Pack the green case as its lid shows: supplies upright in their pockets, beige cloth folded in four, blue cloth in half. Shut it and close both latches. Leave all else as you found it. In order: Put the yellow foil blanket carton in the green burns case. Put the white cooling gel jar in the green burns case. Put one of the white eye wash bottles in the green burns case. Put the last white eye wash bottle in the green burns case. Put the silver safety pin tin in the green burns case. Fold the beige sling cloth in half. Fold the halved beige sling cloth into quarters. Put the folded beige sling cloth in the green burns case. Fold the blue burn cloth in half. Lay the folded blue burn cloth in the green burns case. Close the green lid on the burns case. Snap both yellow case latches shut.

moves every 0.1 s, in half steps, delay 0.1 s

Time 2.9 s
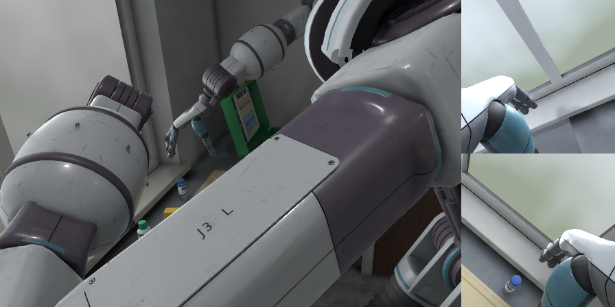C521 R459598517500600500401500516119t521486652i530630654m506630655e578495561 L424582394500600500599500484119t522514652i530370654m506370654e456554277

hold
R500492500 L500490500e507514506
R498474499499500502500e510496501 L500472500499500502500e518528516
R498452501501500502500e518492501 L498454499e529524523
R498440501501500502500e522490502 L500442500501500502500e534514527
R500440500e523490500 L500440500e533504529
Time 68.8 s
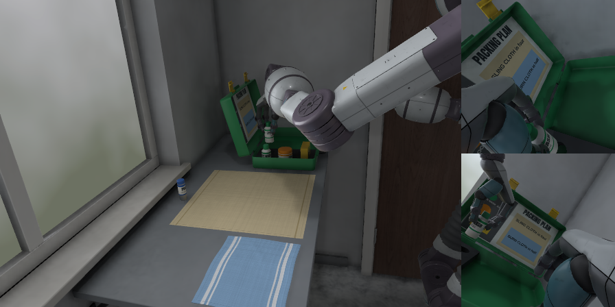C521 R589610612444579525428439532055t521520653i530596655m506596654e734593532 L531605585500600499544499410026t521466653i529420655m505420654e550560447

L499530498
hold
hold
hold
L501502498502500501500
L502506501503500503500
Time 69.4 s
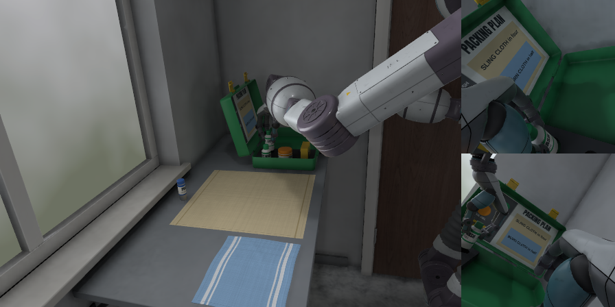C521 R589610612444579525428438532055t521520653i530596655m506596654e734593532 L531612584500600500544500410026t521466653i529420655m505420654e552563446

L502510501503500503500
L501510502
L500510500
L500512500
L500512500
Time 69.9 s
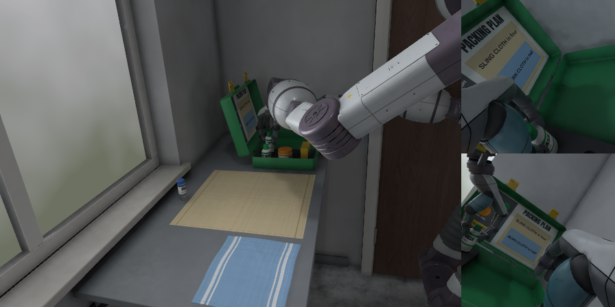C521 R589610612444579525428438532055t521520653i530596655m506596654e734593532 L531614585499600502544502410026t521466653i529420655m505420654e553564445

L500510500
L500510500
L500512500
L500512500
L501510498
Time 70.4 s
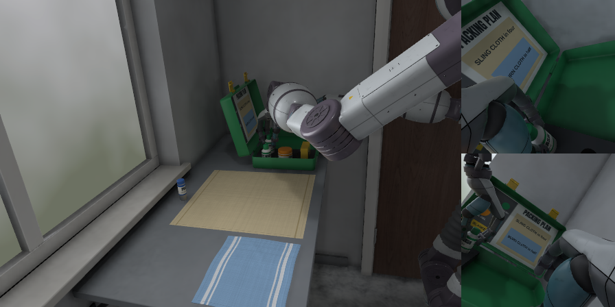C521 R589610612444579525428438532055t521520653i530596655m506596654e734593532 L531618585499600502544502410026t521466653i529420655m505420654e554566445

L501510498
L500512500
L502512501
L500510500
L501510498
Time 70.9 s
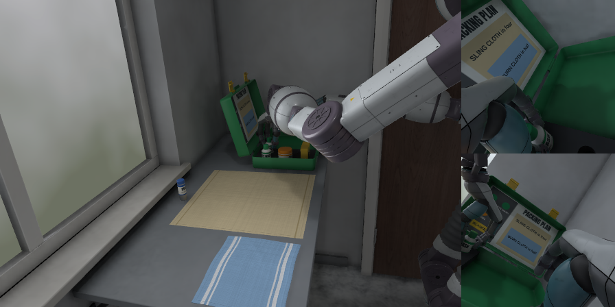C521 R589610612444579525428439532055t521520653i530596655m506596654e734593532 L531621585499600502544502410026t521466653i529420655m505420654e555567445

L501510498
L501510498
L502516499
L500500500
hold
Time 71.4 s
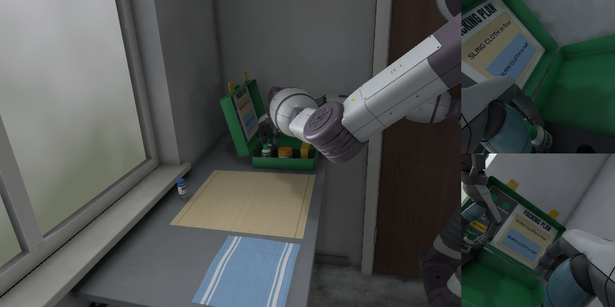C521 R589610612444579525428438532055t521520653i530596655m506596654e734593532 L531622585499600502544503410026t521466653i529420655m505420654e555567445

Lt506466488i500526490m501512495
hold
hold
hold
Lt503473492i500520494m501509497
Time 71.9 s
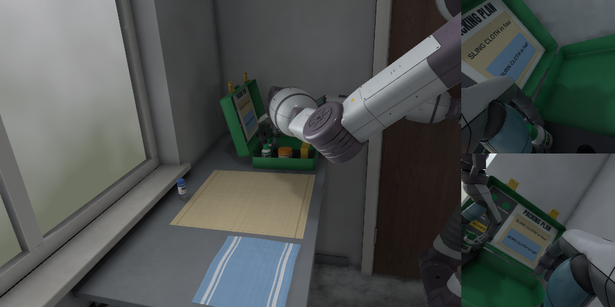C521 R589610612444579525428439532055t521520653i530596655m506596654e734593532 L531622585499600502544502410026t521466653i529419655m505421654e555567446

Lt501491498i500507498m500503499
Lt500501500i500499500m500499500
hold
Lm500499500
Lt500501500i500499500
Lt500502500i500498500m500497500
Lt500506500i500493500m500493500
